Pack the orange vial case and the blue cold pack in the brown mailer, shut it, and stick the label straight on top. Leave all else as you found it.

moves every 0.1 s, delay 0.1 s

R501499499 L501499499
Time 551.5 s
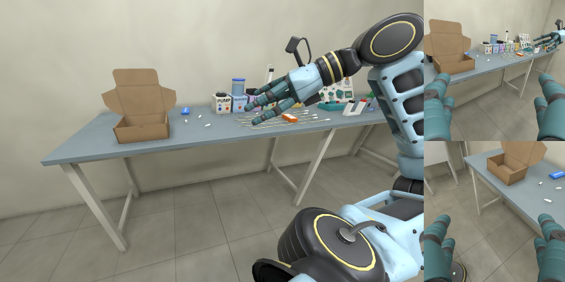C531 R529527341426557536540494591111t519434631i519566631m481566631r481434631e603557290 L408531276551510586586489450111t519566631i519434631m481434631r481566631e389584180 E455530

R501498499 L501498499
R500495499e500496500 L500495499e500496500
R500491498e500491500 L500491499e500491500
R500485498e500486499 L500486498e500486499
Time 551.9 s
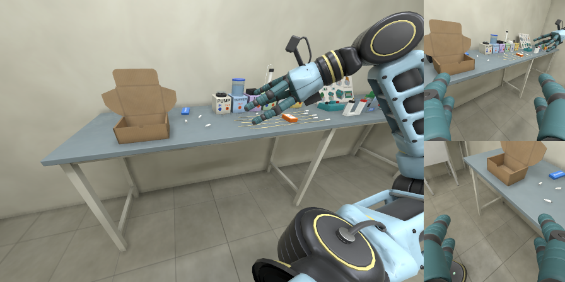C531 R529526341426557536540494592111t519434631i519566631m481566631r481434631e603556290 L408531276551510586586489450111t519566631i519434631m481434631r481566631e389584180 E455530

R501480498e500481500 L501481498e500481500
R501475499e500477501 L501475498e500477500
R501471499e499473502 L501470499e499472502
R500470499e499472503 L500469499e499471502
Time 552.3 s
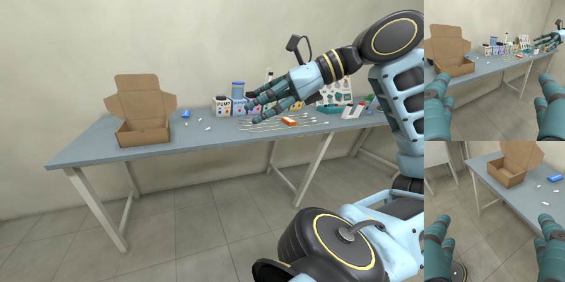C531 R529526341426557536540494592111t519434631i519566631m481566631r481434631e603556291 L408530276551510586586489450111t519566631i519434631m481434631r481566631e389583180 E455530

R500470499e499472502 L500470499e499472501
R500472499e500473501 L500472499e500473501
R501471499e500473500 L501472499e500473500
R501471498e500473500 L501472499e500473500
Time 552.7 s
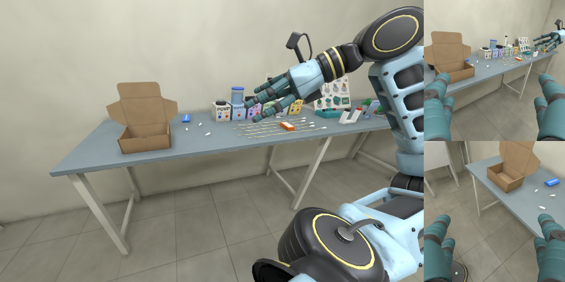C531 R529525341426557536540494591111t519434631i519566631m481566631r481434631e603556291 L408530276551510585586489450111t519566631i519434631m481434631r481566631e388583181 E455530

R501473498e500474499 L501473498e500474499
R500475498e500475499 L500475498e500475499
R500476499e500476499 L500475498e500476500
R500475499e500476500 L500475499e500476500
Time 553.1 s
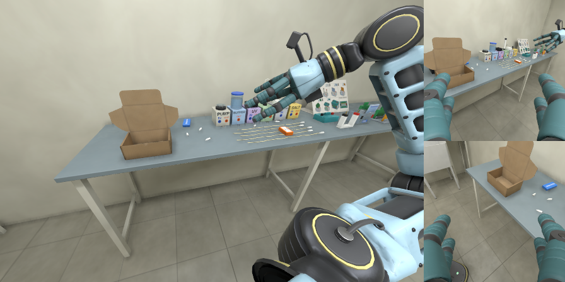C531 R529525341426557536540494591111t519434631i519566631m481566631r481434631e603556291 L408529276551510585586489450111t519566631i519434631m481434631r481566631e388584181 E455530

R501475499e500476500 L501475499e500476500
R501475499e500476500 L501475499e500476500
R501475498e500476500 L501475498e500476500
R501475498e500476500 L500475498e500476500
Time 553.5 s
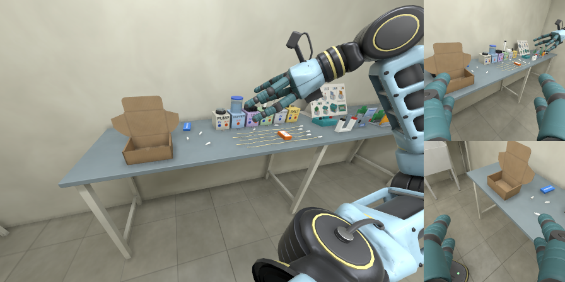C531 R529525341426557536540494591111t519434631i519566631m481566631r481434631e603555291 L408529276551510586586489450111t519566631i519434631m481434631r481566631e388583181 E455530

R500476498e500477499 L500477499e501477499
R500475499e500475499 L500475499e501475499
R500473499e500473499 L501473499e501473499
R501470499e500471500 L501470498e500471500
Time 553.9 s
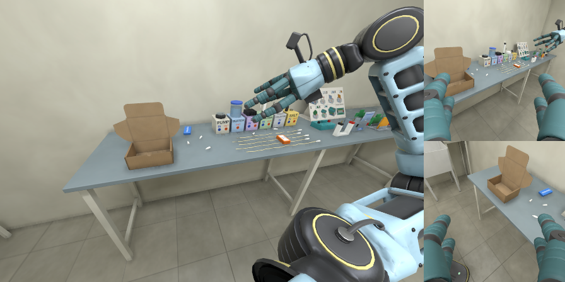C531 R529525341426557536540494592111t519434631i519566631m481566631r481434631e603556291 L408530276551510586586489450111t519566631i519434631m481434631r481566631e389583181 E455530

R501470498e500471500 L501470498e500471500
R501471498e500472500 L501471498e500472500
R501472498e500473499 L500473499e500473500
R501474499e500474499 L500474499e500474500
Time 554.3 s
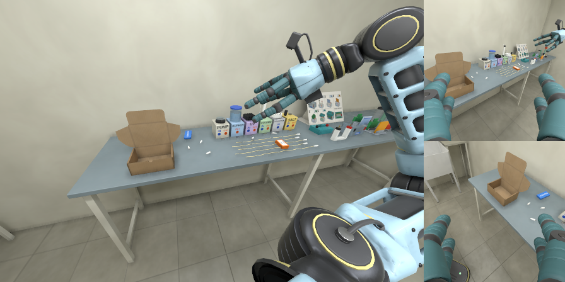C531 R529525341426557536540494592111t519434631i519566631m481566631r481434631e603556291 L408530276551510586586489450111t519566631i519434631m481434631r481566631e389583181 E455530

R500474499e500474500 L500474499e500474500
R500473499e500474501 L501472498e500473500
R500472498e500473500 L501472498e500473500
R501472498e500473500 L501473498e500473500
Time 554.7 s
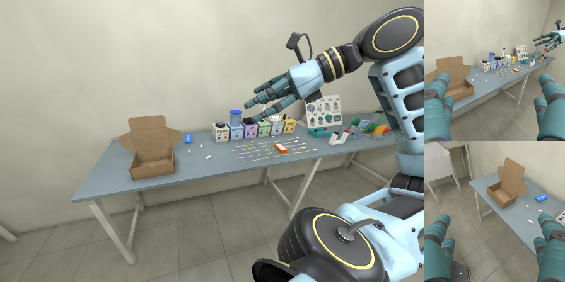C531 R529525341426557536540494591111t519434631i519566631m481566631r481434631e603556291 L408530276551510586586489450111t519566631i519434631m481434631r481566631e389583181 E455530

R501474498e500474499 L501474498e500474500
R501476498e501476498 L501476499e501476499
R501480498e502478495 L501480499e502478497
R501485499e501483496 L500485499e502484497
